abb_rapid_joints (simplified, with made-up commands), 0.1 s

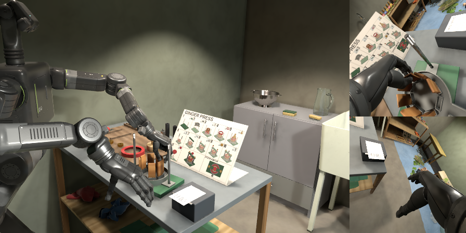R joints 66 89 -76 122 -126 57 -125, 401 -405 990, 0 0 -100, 99 -17 0, 96, tips 15 -12 123, 21 106 124, 4 106 125, -13 107 122, -28 104 102. L joints 82 17 -105 89 41 -67 90, 534 15 905, 3 0 -100, -100 -2 -3, 3, tips 15 -38 124, 24 -55 125, 6 -56 125, -10 -43 56, -22 -42 51. Torso joints 360. Base. Camera 435 -1117 1434, 13 95 -28, 99 -13 1
T_ROB_R: MoveAbsJ [65.6,88.9,-76.1,122.5,-126.0,56.6,-125.0], v10, fine, tool0;
T_ROB_R: g_MoveTo 96.0;
T_ROB_R: Set_thumb [15.0,-12.0,123.1];
T_ROB_R: Set_index [21.1,105.6,124.2];
T_ROB_R: Set_middle [4.0,106.3,125.3];
T_ROB_R: Set_ring [-12.5,106.7,121.6];
T_ROB_R: Set_little [-28.1,104.4,102.2];
T_ROB_L: MoveAbsJ [82.2,17.1,-105.0,89.1,41.4,-67.2,89.6], v10, fine, tool0;
T_ROB_L: g_MoveTo 3.1;
T_ROB_L: Set_thumb [14.9,-37.5,124.1];
T_ROB_L: Set_index [24.3,-55.4,124.9];
T_ROB_L: Set_middle [5.9,-56.0,125.2];
T_ROB_L: Set_ring [-10.1,-43.5,55.6];
T_ROB_L: Set_little [-22.3,-42.1,50.6];
Set_torso [359.8];
Set_base [0.0,0.0,0.0];

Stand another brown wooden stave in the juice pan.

T_ROB_R: Set_thumb [14.9,-12.0,123.1];
T_ROB_L: MoveAbsJ [82.3,17.1,-104.9,89.1,41.6,-67.3,89.6], v10, fine, tool0;
T_ROB_L: g_MoveTo 0.0;
T_ROB_L: Set_thumb [15.0,-36.5,124.2];
T_ROB_L: Set_index [24.3,-56.4,124.9];
T_ROB_L: Set_middle [6.1,-57.0,125.2];
T_ROB_L: Set_ring [-10.4,-42.8,55.8];
T_ROB_L: Set_little [-21.9,-42.2,50.7];
Set_base [0.0,-0.1,0.0];
